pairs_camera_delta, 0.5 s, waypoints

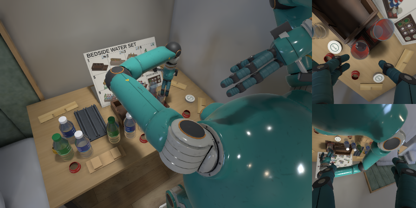R 185 -66 415, -69 41 60, -44 42 -80, 126, tips 0 -75 146, 12 74 147, -12 74 147. L 54 -84 939, -9 65 75, 20 -73 65, 68, tips 0 44 145, 12 -42 147, -12 -42 146. Base. Camera 775, 9 -66 -75

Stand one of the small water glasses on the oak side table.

R: position x=+0 y=+0 z=+0 thumb thumb_x=+0 thumb_y=+0 thumb_z=+0 index index_x=+0 index_y=+0 index_z=+0 middle middle_x=+0 middle_y=+0 middle_z=+0 | L: position x=-23 y=+9 z=-1 rotation rx=-0.3 ry=+0.0 rz=+0.1 grip=+1 thumb thumb_x=+0 thumb_y=+0 thumb_z=+0 index index_x=+0 index_y=+0 index_z=+0 middle middle_x=+0 middle_y=+0 middle_z=+0 | base forward=+0 left=+0 turn_left=+0.0
